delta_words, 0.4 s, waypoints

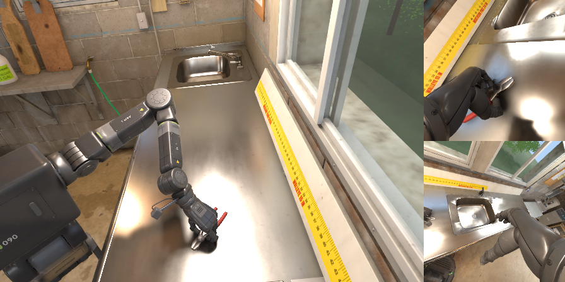R -399 186 312, 0 100 0, 74 0 -68, 96, tips 15 -12 123, 21 106 124, 4 106 125, -13 107 122, -28 104 102. L -96 764 483, 0 100 0, -83 0 56, 16, tips 17 -23 105, 18 -65 106, 6 -43 72, -10 -40 64, -21 -39 57. Camera 1789, -6 61 79, 100 9 0

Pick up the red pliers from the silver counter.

R right 0 tipaway 0 L down 1 tipaway 0 close 16t502481494i504519491m500500495r500500496l500500498
